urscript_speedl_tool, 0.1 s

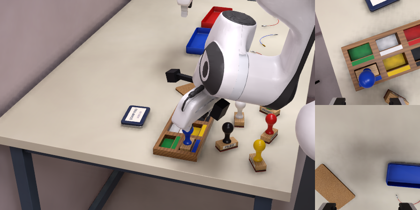R 83 542 1494, -9 100 -3, 20 5 98, 80. L 82 628 993, -26 95 19, 61 0 80, 56. Camera 727, -1 51 86, 100 1 0

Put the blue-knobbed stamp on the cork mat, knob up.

speedl(in_tool([-0.001, 0.006, 0.000, 0.00, 0.00, 0.00]), a=5) # right
rq_move(0) # right
speedl(in_tool([0.004, 0.004, 0.001, 0.00, 0.00, 0.00]), a=5) # left
rq_move(76) # left
